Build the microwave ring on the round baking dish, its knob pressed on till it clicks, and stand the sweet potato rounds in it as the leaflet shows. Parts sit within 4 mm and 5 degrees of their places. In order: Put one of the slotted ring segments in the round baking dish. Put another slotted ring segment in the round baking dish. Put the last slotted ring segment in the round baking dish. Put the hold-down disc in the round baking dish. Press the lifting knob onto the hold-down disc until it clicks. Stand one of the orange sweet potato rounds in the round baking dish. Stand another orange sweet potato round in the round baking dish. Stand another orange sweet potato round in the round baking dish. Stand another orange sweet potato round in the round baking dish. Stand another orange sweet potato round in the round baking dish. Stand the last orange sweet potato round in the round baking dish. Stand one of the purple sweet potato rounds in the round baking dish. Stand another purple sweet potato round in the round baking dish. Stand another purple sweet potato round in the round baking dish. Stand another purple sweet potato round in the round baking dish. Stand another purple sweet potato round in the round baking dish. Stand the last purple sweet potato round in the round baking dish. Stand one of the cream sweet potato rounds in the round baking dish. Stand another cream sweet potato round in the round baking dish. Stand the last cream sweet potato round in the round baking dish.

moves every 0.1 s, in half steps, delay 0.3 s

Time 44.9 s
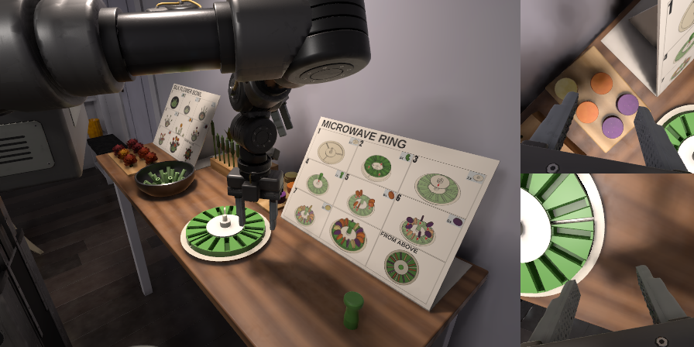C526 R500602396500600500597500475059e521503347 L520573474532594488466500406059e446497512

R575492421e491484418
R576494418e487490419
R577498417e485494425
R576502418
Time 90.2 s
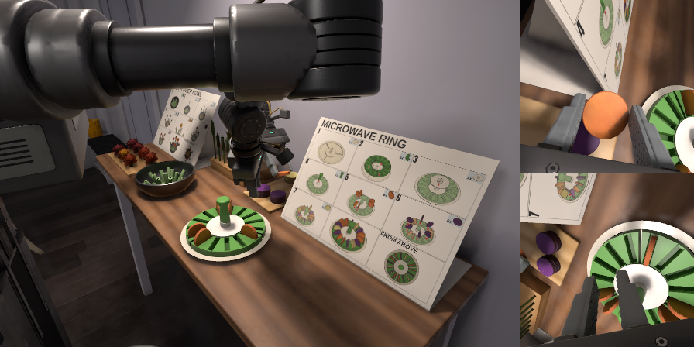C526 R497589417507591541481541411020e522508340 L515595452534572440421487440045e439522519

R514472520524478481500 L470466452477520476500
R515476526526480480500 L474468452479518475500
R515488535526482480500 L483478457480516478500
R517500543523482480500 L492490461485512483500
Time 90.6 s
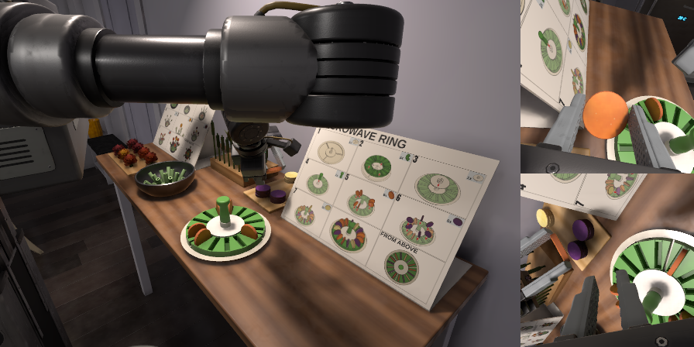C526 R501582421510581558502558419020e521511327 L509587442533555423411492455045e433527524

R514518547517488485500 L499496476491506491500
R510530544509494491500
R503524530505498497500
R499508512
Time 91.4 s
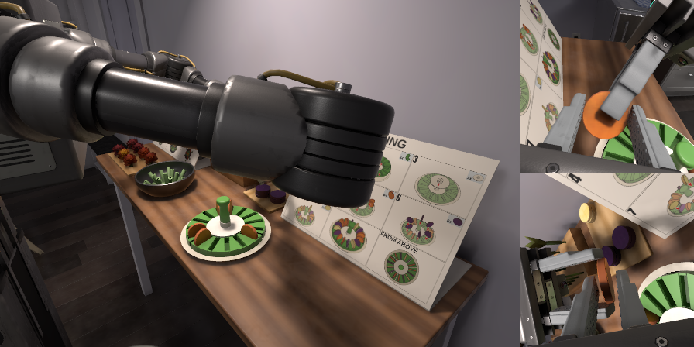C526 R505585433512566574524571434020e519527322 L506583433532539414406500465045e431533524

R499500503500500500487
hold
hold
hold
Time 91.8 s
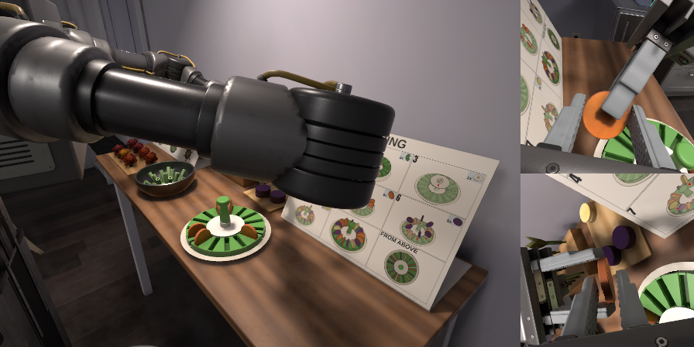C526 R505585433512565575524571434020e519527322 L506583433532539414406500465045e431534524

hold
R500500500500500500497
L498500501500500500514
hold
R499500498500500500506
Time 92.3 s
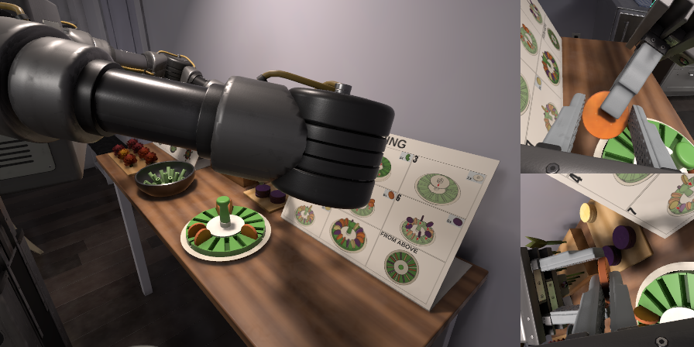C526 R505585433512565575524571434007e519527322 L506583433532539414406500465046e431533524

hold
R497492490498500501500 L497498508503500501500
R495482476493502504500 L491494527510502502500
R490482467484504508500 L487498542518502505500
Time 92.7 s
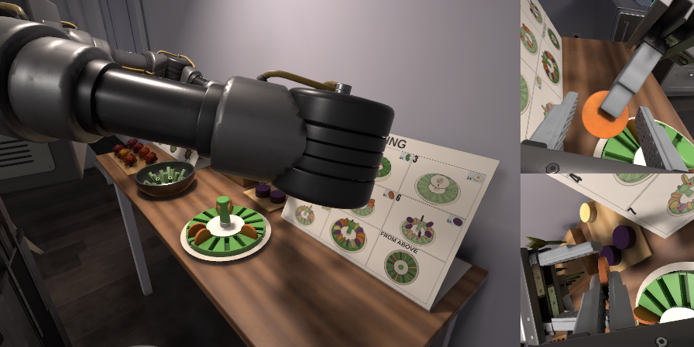C526 R505585433512565575524571434005e519527322 L505583433532539414406500465060e430534524

R485496469474508511500 L488512548527502509500
R483510475467510514500e513436558 L490524552532502511500
R486518480465512515500e508436572 L494530552535502512500
R488522484464514513500e507450577 L496534551535502512500
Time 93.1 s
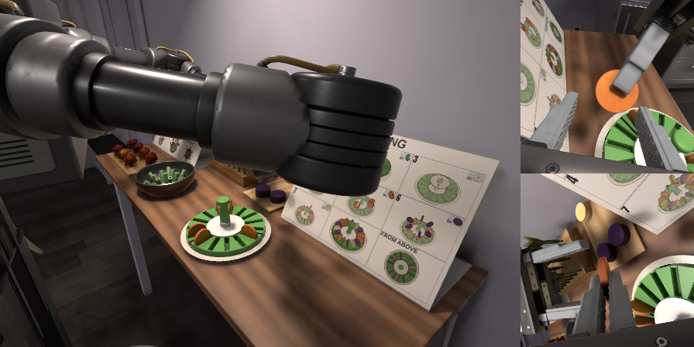C526 R504582429511570571521568430006e519522322 L504583438531546417406501466060e429529526

R486526485464514513500e501460580 L497536548535504512500
R484526486463514511500e497468584 L496536546535504512500
R487526486463514511500e493476581 L496536546535504512500
R485530487463514511500 L495536545535504512500
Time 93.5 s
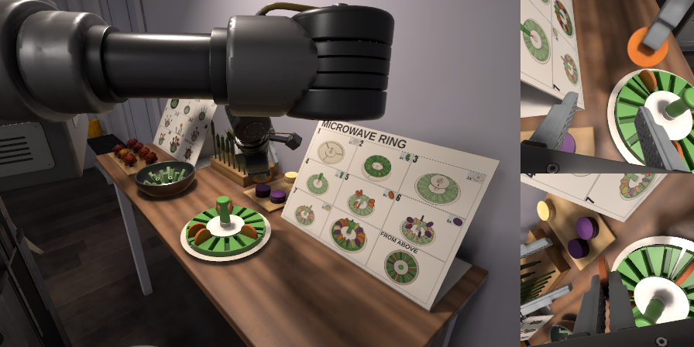C526 R501585424509585552508551415006e522511335 L503589449525567430406501467060e432519526

R486534489464514509500 L497538544535502512500
R485546487466514508500 L497544544535502512500
R488560488468514507500 L496546542535504512500
R490568489471512505500 L495552531532504511500
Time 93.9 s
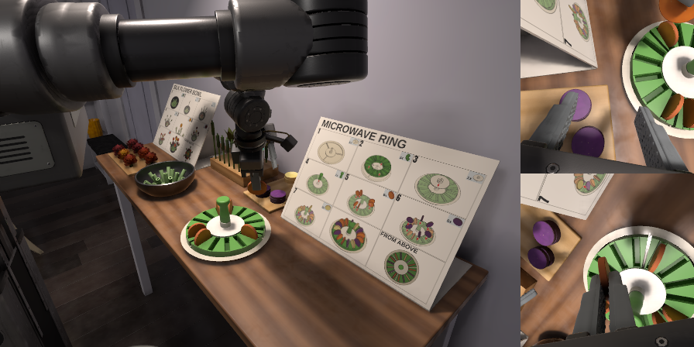C526 R497591422504596527495527404006e520505351 L502597459517584448404501471060e439511521

R495566494483508502500 L497554517524502508500
R499550498494504501500 L497542508516502505500
R499526498 L498520501
L499502498503500501500
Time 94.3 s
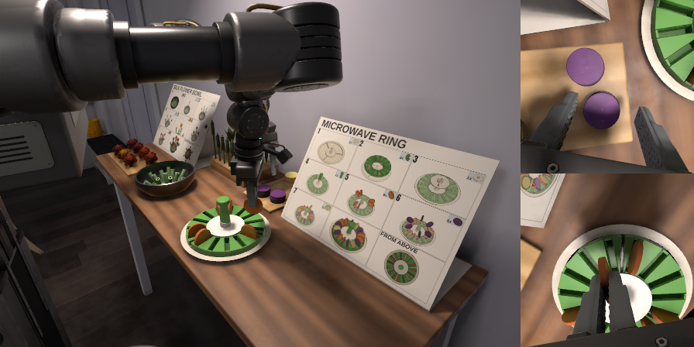C526 R495603419500600503484503401006e517511366 L501607467509595470404501473060e446509512

hold
hold
hold
R501510502 L501510502
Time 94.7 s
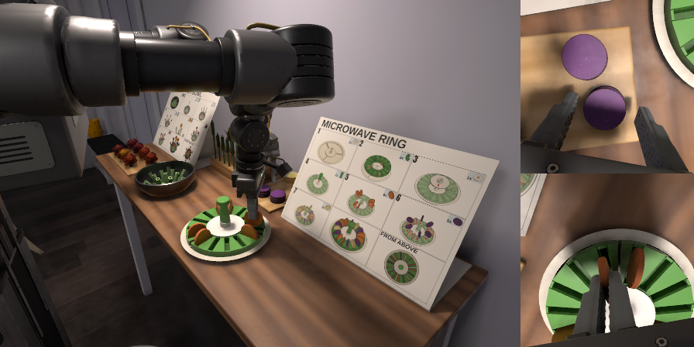C526 R495610419500600500482500402006e516515368 L501612468506597477403500474060e449511508

R500522500497500499500 L501518502
R498528501 L500522500
R500526500 L500520500
R500516500 L500514500
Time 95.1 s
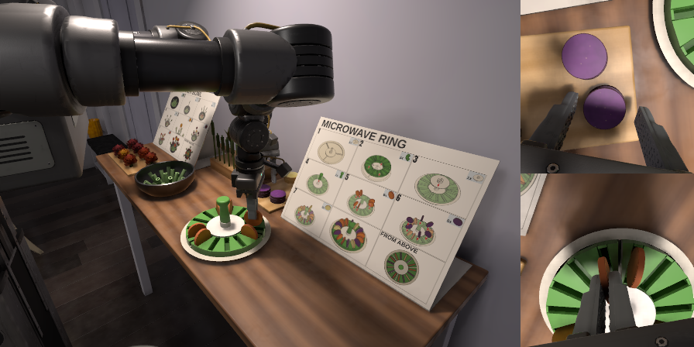C526 R495610419500600501482500402006e516516368 L501613469506597477404500474060e449512508

hold
hold
R498500501500500500514 L499498498500500500484
hold
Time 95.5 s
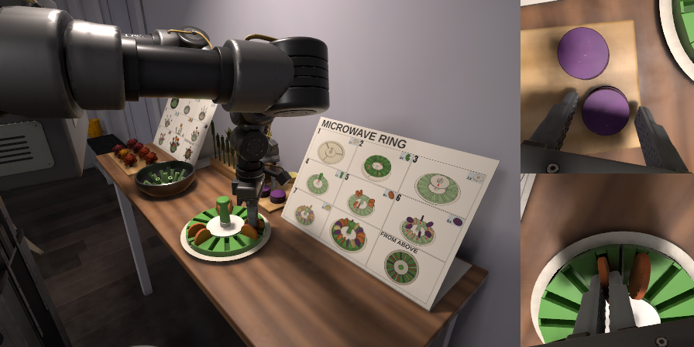C526 R495616419500600499482499402006e515520369 L501617469506597477404500474060e450515507

hold
L500500500
R500494500 L500496500
R500476500503498501500 L499476498497500499500
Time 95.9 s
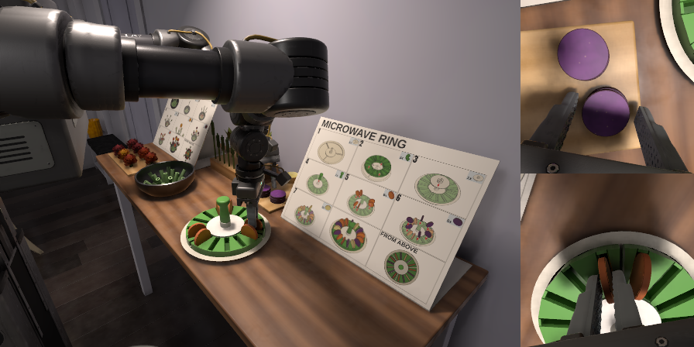C526 R495616419500600499482499402013e515520370 L501617469506597477404500474060e450515507

R500454500507498501500e512460483 L498454496493502499500
R496434506516496501500e515456468 L492438484483504497500
R493424512523492502500e520458450 L483434470471506496500
R491428518530490503500e519468439 L478436460464508495500e463482547
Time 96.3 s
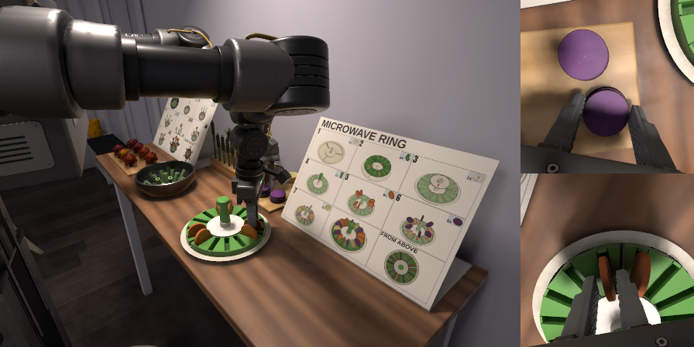C526 R495614419500600500483500401020e515518369 L501615468506597476404500474045e449514508

R488438517534488501500 L474446457462510496500e463496543
R490442521537488502500 L478446455462510494500
R489450519537488502500 L473458453462508494500
R490450521536488500500 L473456455461508493500
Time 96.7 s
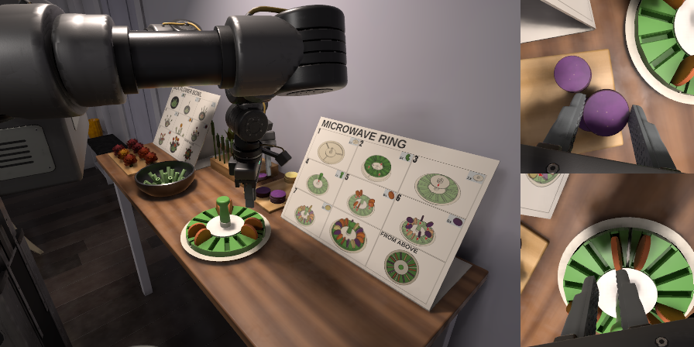C526 R493599422499599516488515402020e519510359 L498602463507591459402498478045e443509516

R488454521535490498500 L473458455462508492500
R487456524535490498500 L473458455462506492500
R487460529537490498500 L475462454462506492500
R486478540537490498500 L483474457468506494500
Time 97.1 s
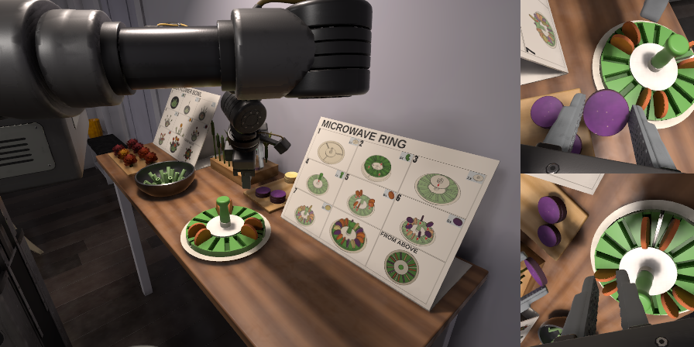C526 R492589425497592538495538407020e521509345 L494593455508578438401497484045e435511524

R488496553532492498500 L492488461475504494500
R493518553521494498500e495554503 L497496477
R495532545511498499500 L499502494496500500500
R495526527504500500500 L498500501
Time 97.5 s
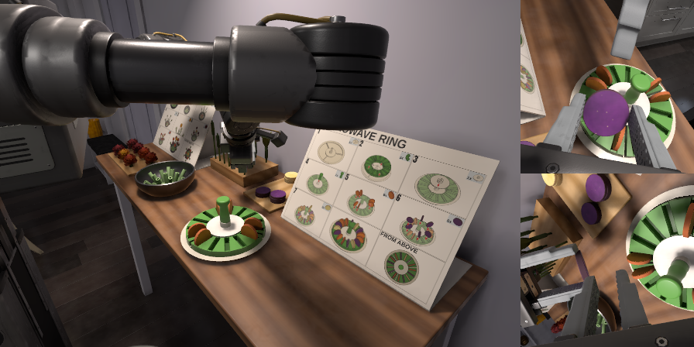C526 R489580432495578563504563422020e521516335 L488584444508557418400500490045e429519529

hold
hold
hold
hold
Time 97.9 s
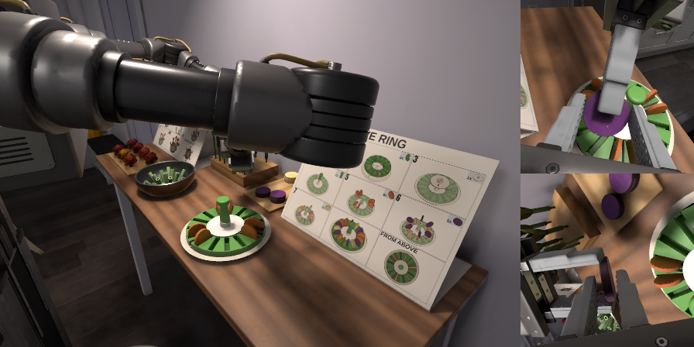C526 R488584442494571570506570429020e520525337 L488584441508552415400500491045e428522529

hold
R498500501500500500487
hold
hold
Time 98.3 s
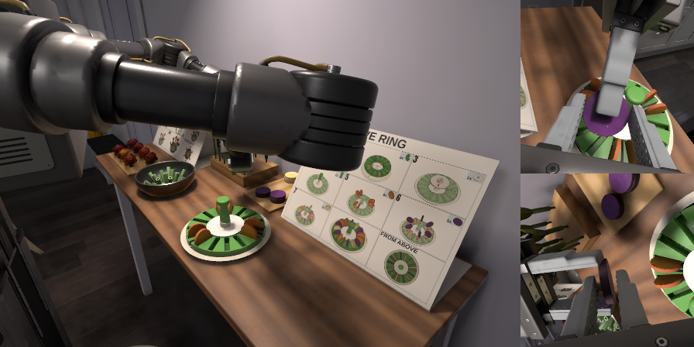C526 R488584441494571570506571429020e520525337 L487584441508552415400500491045e428522529

hold
L500500500500500500514
R500500500500500500497
hold
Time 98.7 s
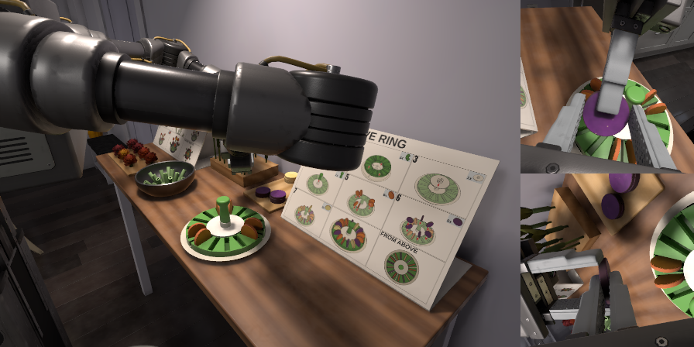C526 R487584441494571570506571429007e520525337 L487584441508552415400500491046e428522529

hold
R501492493498502501506 L501496506503500501500
R501480479495504504500 L499492521509500500500
R493478472488510508500 L502494532516500501500
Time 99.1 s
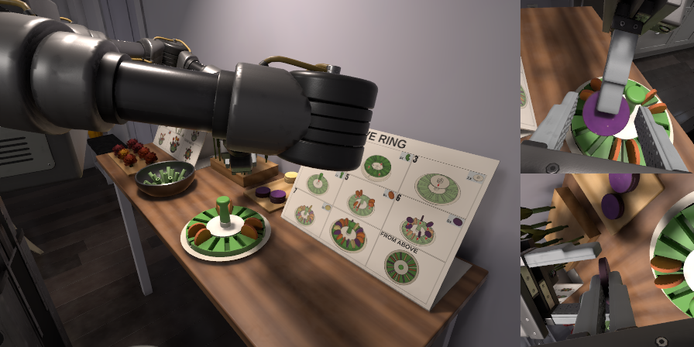C526 R487584441494571570506571429006e520525337 L487584441508552415400500491060e428522529

R482490478479516512500 L506506535524500504500
R475504486474520515500 L511518535530500503500
R472512494471522514500 L515526535532500502500
R471516496473522513500 L516530532530500503500
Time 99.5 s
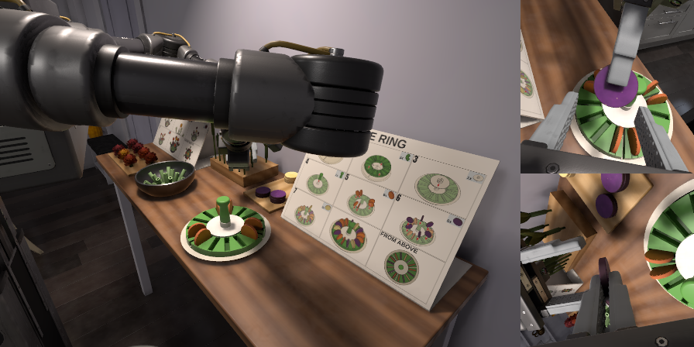C526 R487581437494574567499567425006e521521336 L488583446508559419400500491060e428518529

R472516498472524511500 L517530530531500505500
R470518499472524511500 L516530528533500504500
R470516499473526509500 L516530528532500502500
R470520497473526509500 L517530530530500503500
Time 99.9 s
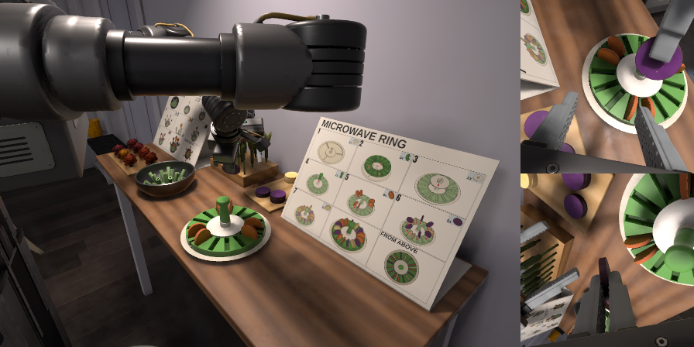C526 R481584436495585552480550416006e520513349 L491589453506575434400500491060e433510526

R469520500474526506500 L517532530531500505500
R470522502474526506500e469482578 L518532527533500504500
R471522501476528505500e468490571 L517532525532500502500
R470524499475528503500 L516534528532500502500
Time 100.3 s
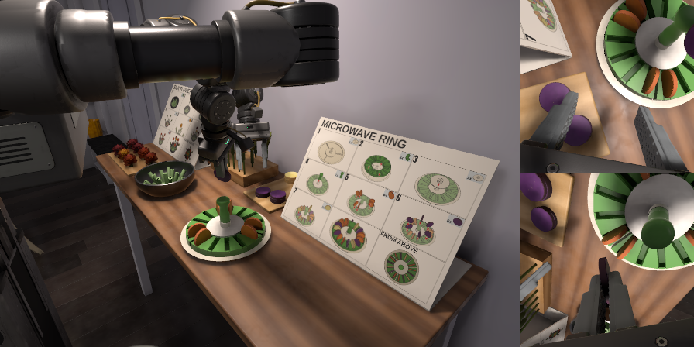C526 R474588436497594535460531413006e517508366 L495595459504588453400500491060e440506519

R469530500475528503500 L514534529532500502500
R471540501474528502500e458492569 L515536526533500504500
R475554499476526501500e457504566 L511542523531500505500
R481562498479522499500 L509544518528500502500
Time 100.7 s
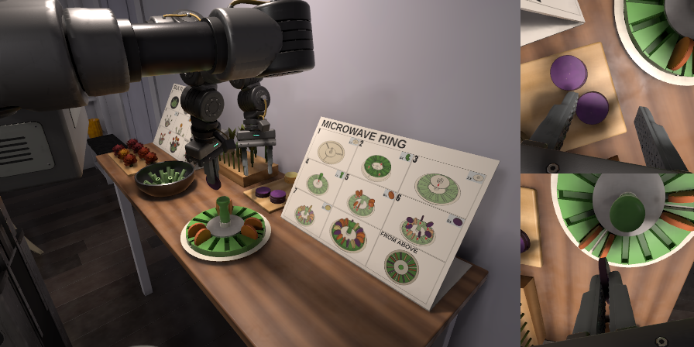C526 R468593436499598517442513419006e510507381 L498603465502597475400500491060e448504510

R489564496488514499500 L504544512521500501500
R499546498496506500500 L502532504513500500500
R502522499 L500516500507500501500
R500504500500500500500
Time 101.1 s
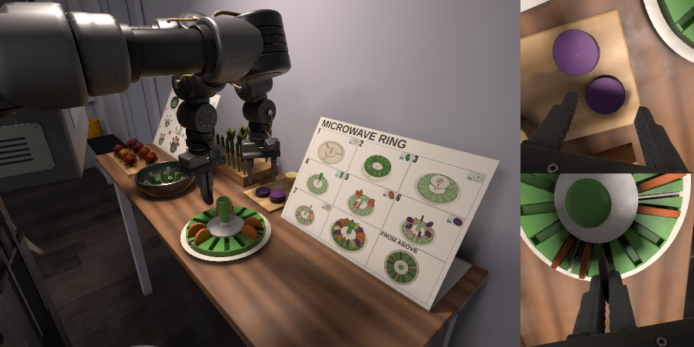C526 R463605436500600501429501430006e502510394 L501611470501600495400500491060e455506498

hold
hold
hold
R500512500 L501510497
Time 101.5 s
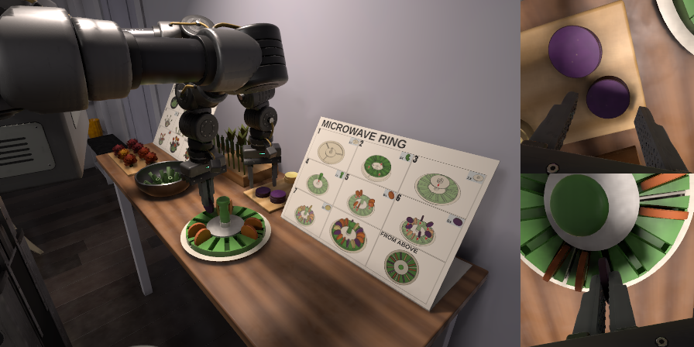C526 R464609436500600500428500431006e501515395 L501615470500600500400500491060e457508494

R498524501 L500518496
R497528499 L501524497
R499524498 L501520502
R500516500 L498514501
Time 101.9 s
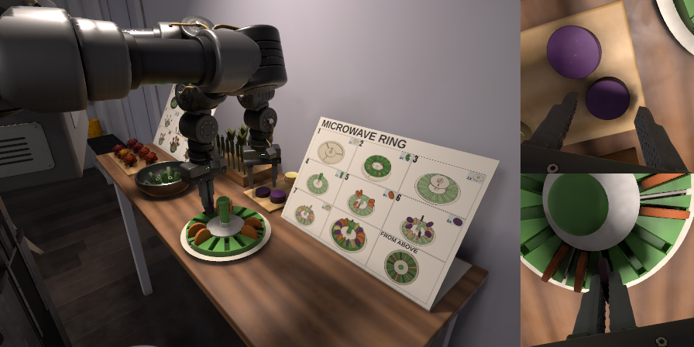C526 R463611436500600500428500431006e500515395 L501616470500600500400500491060e457509494

hold
hold
R500498500500502500514 L500498500500500500484
hold
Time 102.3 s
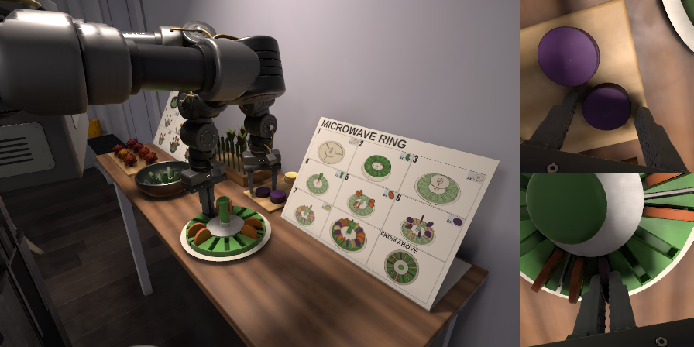C526 R463615436500600500428500431006e500519396 L501620470500600500400500491060e458512493

R500500500500500500500
hold
hold
hold
R500496500 L500496500
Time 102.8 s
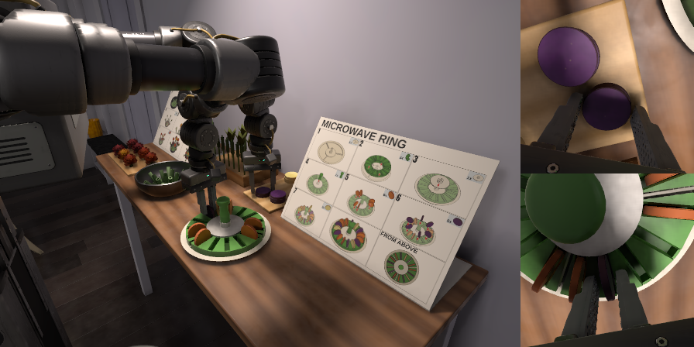C526 R463615436500600500427500431020e500519396 L501620470500600500400500491047e458512493

R500474500502498499500 L501476497497500499500
R504450500505494497500 L500454496492500497500
R516434501512486492500 L498440487481500498500
R526430503516478488500 L496438478470500497500
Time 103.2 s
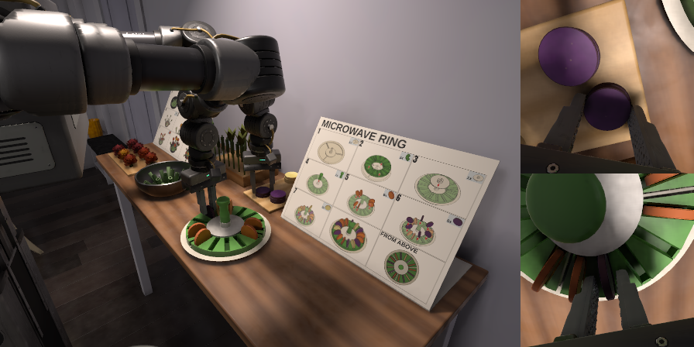C526 R463615436500600500427500431020e500519396 L501619470500600500400500491045e458512493

R536436505520474486500e521438474 L497444472462500496500
R540446505520472486500 L497450472461500497500
R543450506519472484500 L497456470461500497500
R545454505520472481500 L498460470461500497500
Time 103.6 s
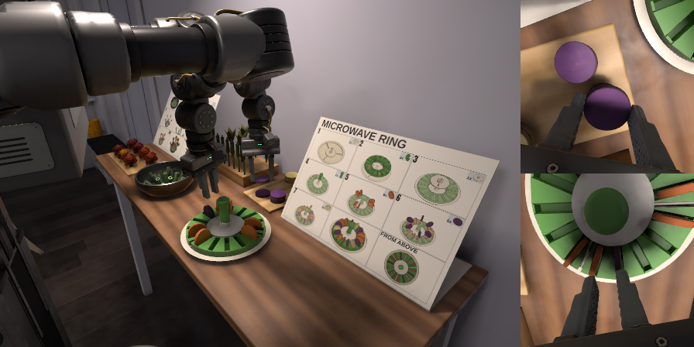C526 R467601436506599510437511423020e503509393 L500606466502599484400501491045e454505501

R542456504519472480500 L498460470460500495500
R542458504518472478500 L497462470460500495500
R543458506518474478500 L494462470460500495500
R544462507517474476500 L497462470461500497500
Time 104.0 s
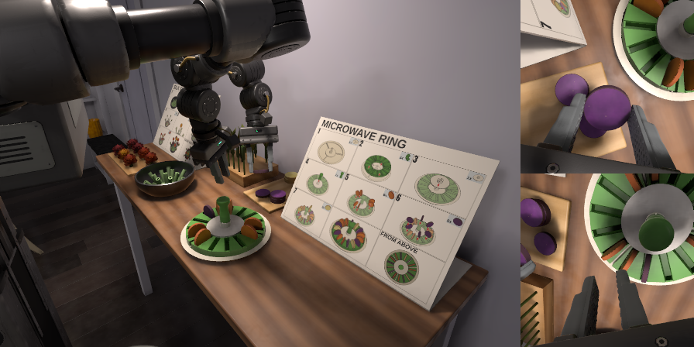C526 R476590437515595526456530415020e508499385 L500597460504590457400500491045e446505512

R545464509516474474500 L498462470461500497500
R546470511516476474500 L498466468462500496500
R547484519516478474500 L498480468467500496500
R550500529514478475500e520532463 L500492469476500496500
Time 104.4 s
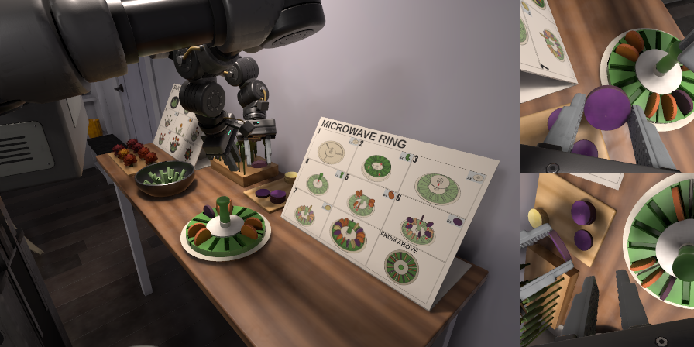C526 R486582439524588542481546414020e512494377 L499589454506574433400500491045e439510520

R542522535509484482500 L502498481486500498500
R528536535506492490500
R513530522503498496500
hold
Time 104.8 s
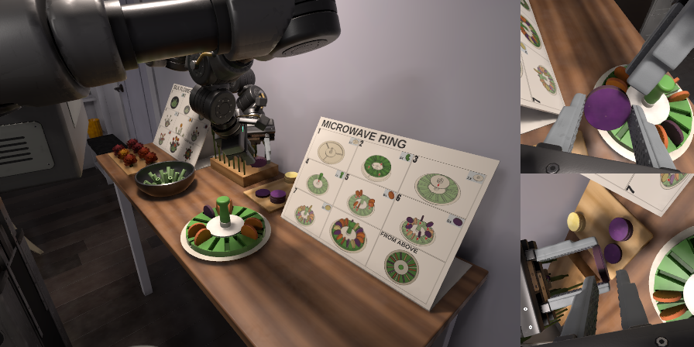C526 R496580443531578555504556417020e516497368 L499585447508558419400500491045e435518523

hold
hold
hold
hold
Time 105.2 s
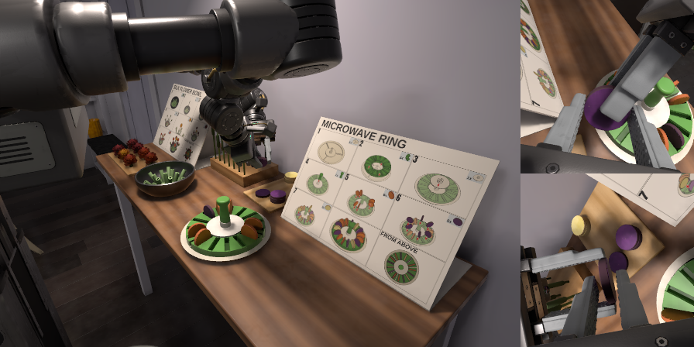C526 R499584447532576556507557418020e516504367 L499585447508557418400500491045e435519523

hold
L499500498
hold
hold
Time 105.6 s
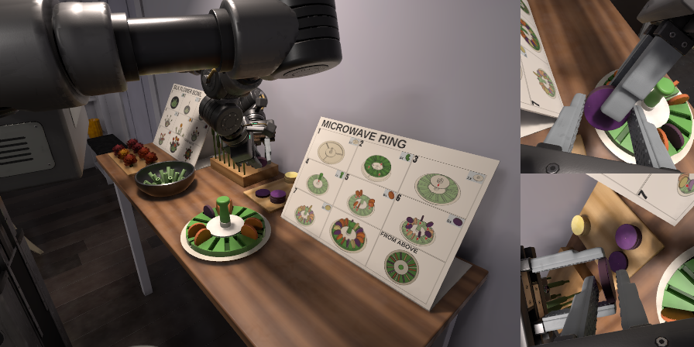C526 R499584447532576556507557418020e516504367 L499585447508557418400500491045e435519523

hold
R500500500500500500486
L500500500
hold
hold
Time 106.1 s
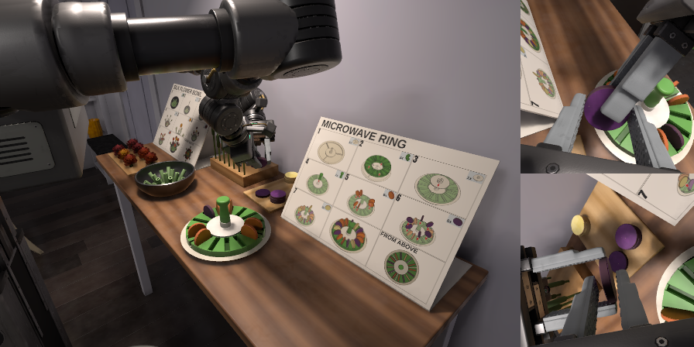C526 R498584447532576556507557418020e516504367 L499585447508557418400500491045e435520523

L502500499500500500514
hold
hold
L497500499
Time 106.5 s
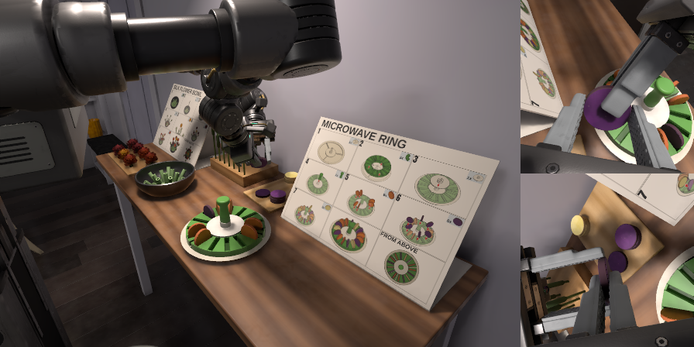C526 R498584447532576556507557418006e516504367 L499585447508557418400500491046e435519523

R498496496 L498500501
R490486485496500502500 L498498514506498504500
R478476473491498504500 L500500527514496506500
R455486462482498509500 L501514533524492508500
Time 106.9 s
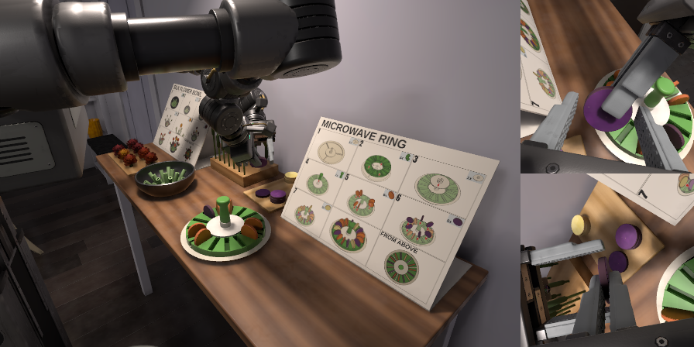C526 R498584447532576556507557418006e516504367 L499585447507557418400500491059e435520523

R435504454473498513500 L502530535529488510500
R425518452468498516500e470464557 L503538534532488511500
R422528456466498517500 L505542533532488511500
R422534456466498517500 L506544530531486509500
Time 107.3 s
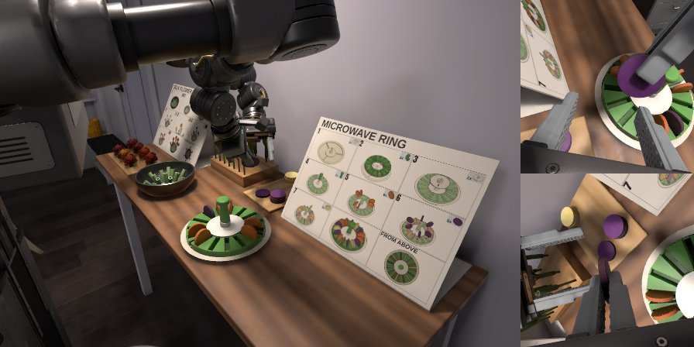C526 R491582441528582550505550414006e515498369 L499588452508567426401497486059e436516523

R422536456466498517500 L503544530531484509500
R422540456466496517500 L503546530533484508500
R424548459466496517500 L503546530532484506500
R433564464469498518500 L505546529532484506500e529492468
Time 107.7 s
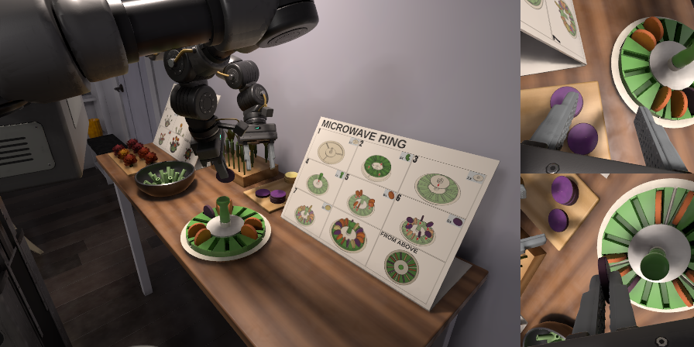C526 R475587432516594529502529404006e510494380 L500596459509583444403494475059e439512520

R445576469472498516500 L505550529531484505500
R468574480481498512500 L503548521526488503500
R488562493 L501546511520492504500
R497534499496500502500 L502526504512496501500
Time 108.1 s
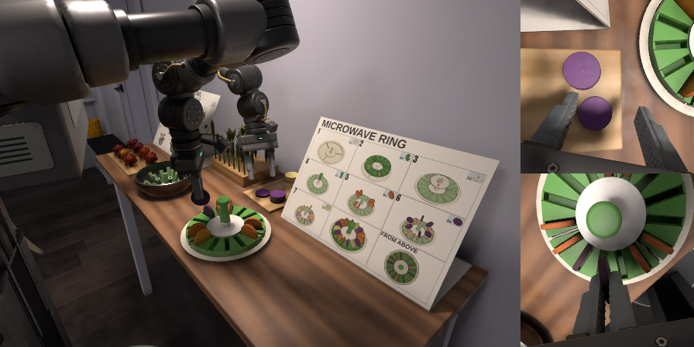C526 R460599424504600507502507400006e504501390 L501606466510594466407496463059e444511515

L499510503
R500500500
hold
hold
